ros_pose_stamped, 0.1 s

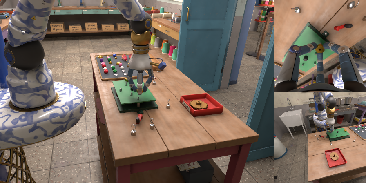R 440 -6 938, 1 0 -100, -98 -22 -1, 21, tips 0 -19 146, 15 9 145, -17 9 146. Base. Camera 219 -740 1300, 25 87 -44, 96 -27 2
pose: {position: {x: 0.4395, y: -0.0057, z: 0.9377}, orientation: {x: -0.780, y: 0.626, z: -0.003, w: 0.003}}
gripper: {position: 0.0209}
thumb: {thumb_x: 0.0000, thumb_y: -0.0186, thumb_z: 0.1456}
index: {index_x: 0.0152, index_y: 0.0087, index_z: 0.1450}
middle: {middle_x: -0.0168, middle_y: 0.0094, middle_z: 0.1456}
base: {forward: 0.0000, left: 0.0000, turn_left: 0.000}

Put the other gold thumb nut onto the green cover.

pose: {position: {x: 0.4341, y: 0.0007, z: 0.9255}, orientation: {x: -0.801, y: 0.598, z: 0.002, w: 0.008}}
gripper: {position: 0.0060}
thumb: {thumb_x: 0.0000, thumb_y: -0.0058, thumb_z: 0.1393}
index: {index_x: -0.0006, index_y: -0.0003, index_z: 0.1361}
middle: {middle_x: -0.0005, middle_y: -0.0012, middle_z: 0.1366}
base: {forward: 0.0001, left: 0.0000, turn_left: 0.000}
